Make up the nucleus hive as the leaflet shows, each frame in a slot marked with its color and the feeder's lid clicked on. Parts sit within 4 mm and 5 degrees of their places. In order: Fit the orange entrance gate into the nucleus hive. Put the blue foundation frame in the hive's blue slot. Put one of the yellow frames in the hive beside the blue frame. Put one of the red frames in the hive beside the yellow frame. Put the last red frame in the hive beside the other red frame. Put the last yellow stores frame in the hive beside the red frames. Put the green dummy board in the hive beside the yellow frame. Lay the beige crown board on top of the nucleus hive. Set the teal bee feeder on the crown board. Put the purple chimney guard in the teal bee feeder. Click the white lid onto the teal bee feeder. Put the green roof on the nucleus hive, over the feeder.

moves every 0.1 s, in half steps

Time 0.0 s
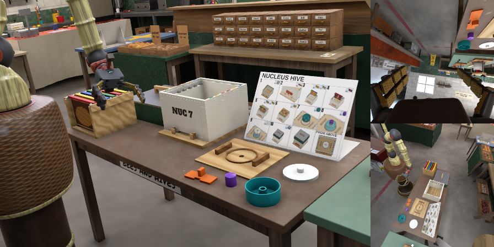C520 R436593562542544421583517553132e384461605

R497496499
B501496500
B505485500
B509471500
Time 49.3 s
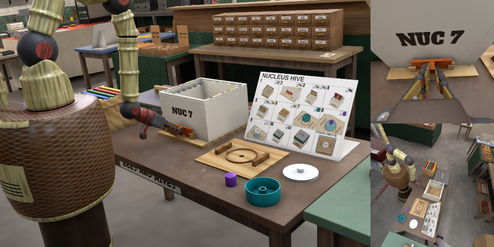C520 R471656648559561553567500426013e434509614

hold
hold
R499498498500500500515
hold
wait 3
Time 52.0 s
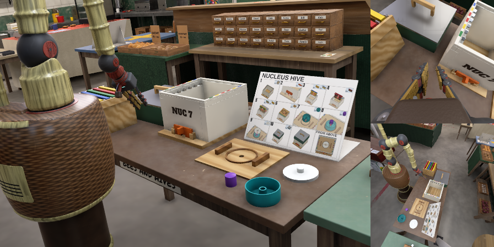C520 R433626670529581551594484471023e401466616

R428462563481464500500
R428462563482466501500
R428464563482466501500
R428468563482468501500
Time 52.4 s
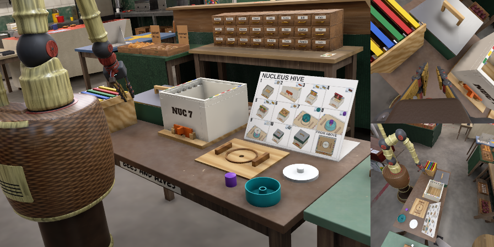C520 R418619684518588545598481497023e391459618

R429472561484468500500
R431476560483470499500
R426478563481470500500
R419482567480468498500
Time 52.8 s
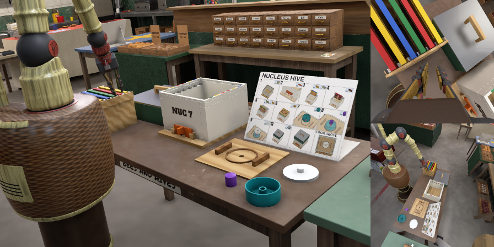C520 R402613699508594534595482525023e384458622

R415488569478468499500
R420492569478470502500
R421498568478470502500
R426504563478470502500
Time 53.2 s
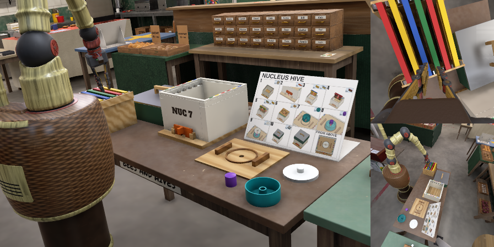C520 R384612714503598518587488549023e377462634

R433510556480474502500
R442512548485480502500
R455512538487484501500
R466508529491486501500
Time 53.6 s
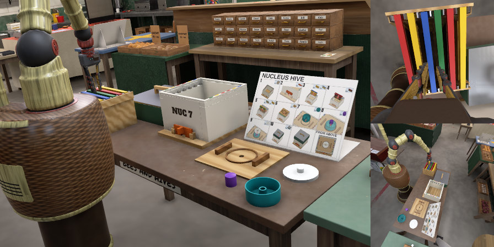C520 R371616726501600505578496563023e371472646

R476506519494490501500
R484504512497494502500
R489500509498496501500
R491500505498498501500
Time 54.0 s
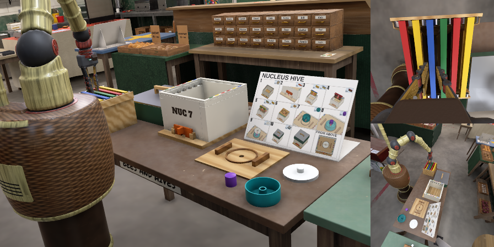C520 R367617729501600501574499568023e369476650

hold
hold
hold
hold
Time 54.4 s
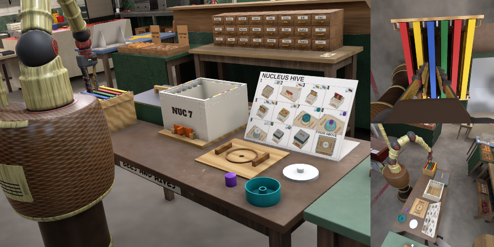C520 R367618730500600500574500568023e369476651

hold
hold
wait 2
R502494496
hold
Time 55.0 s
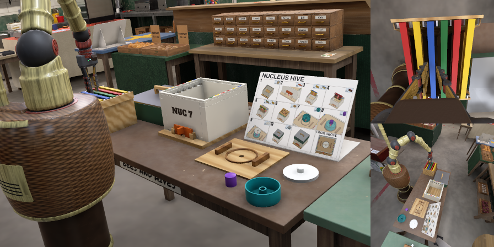C520 R367618730500600500574500568023e369476651

hold
hold
R502508496498500501500
R502518496498500504500
R502522496498500504500
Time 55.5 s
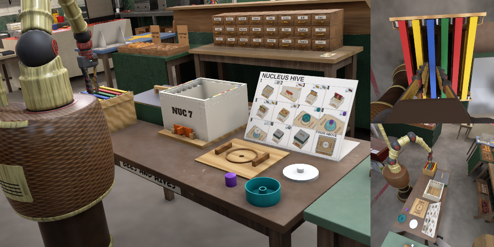C520 R367620729499600499574501568023e369478652

R502516499499500503486
R502512496500500500500
R501506495
R500500496
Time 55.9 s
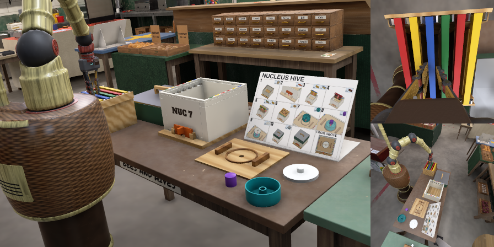C520 R367624729499600498574502568020e370480653

hold
hold
R501480497
R501460497
